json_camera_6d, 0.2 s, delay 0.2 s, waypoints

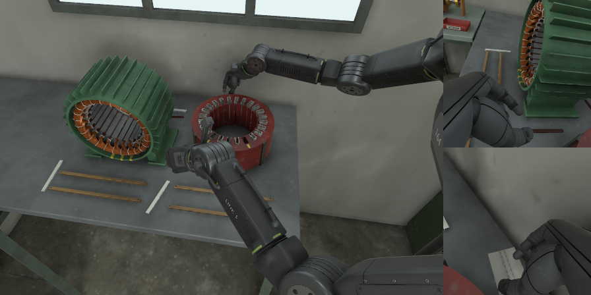R 21 -207 1070, -31 79 53, -37 -61 70, 19, tips 13 18 105, 12 61 105, 5 37 62, -8 34 56, -17 33 50. L -102 6 761, 6 -12 99, 99 -15 -7, 10, tips 12 -23 104, 13 -55 105, 5 -37 62, -8 -34 56, -18 -33 50. Base. Camera 742, 0 -67 -75
{"right": {"position": [0.021, -0.207, 1.070], "rotation": [-0.874, -0.022, -0.485, -0.372, -0.612, 0.698], "gripper": 0.019, "thumb": [0.013, 0.018, 0.105], "index": [0.012, 0.061, 0.105], "middle": [0.005, 0.037, 0.062], "ring": [-0.008, 0.034, 0.056], "little": [-0.017, 0.033, 0.050]}, "left": {"position": [-0.102, 0.006, 0.761], "rotation": [-0.159, -0.981, -0.109, 0.986, -0.152, -0.073], "gripper": 0.010, "thumb": [0.012, -0.023, 0.104], "index": [0.013, -0.055, 0.105], "middle": [0.005, -0.037, 0.062], "ring": [-0.008, -0.034, 0.056], "little": [-0.018, -0.033, 0.050]}, "base": [0.000, 0.000, 0.000]}

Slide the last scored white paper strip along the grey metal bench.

{"right": {"position": [0.035, -0.194, 1.083], "rotation": [-0.900, -0.024, -0.436, -0.352, -0.552, 0.756], "gripper": 0.019, "thumb": [0.013, 0.018, 0.105], "index": [0.013, 0.061, 0.105], "middle": [0.005, 0.037, 0.062], "ring": [-0.008, 0.034, 0.056], "little": [-0.018, 0.033, 0.049]}, "left": {"position": [-0.102, 0.006, 0.761], "rotation": [-0.160, -0.981, -0.107, 0.986, -0.153, -0.070], "gripper": 0.010, "thumb": [0.012, -0.023, 0.105], "index": [0.013, -0.055, 0.105], "middle": [0.005, -0.037, 0.063], "ring": [-0.008, -0.034, 0.055], "little": [-0.018, -0.033, 0.051]}, "base": [0.000, 0.000, 0.000]}
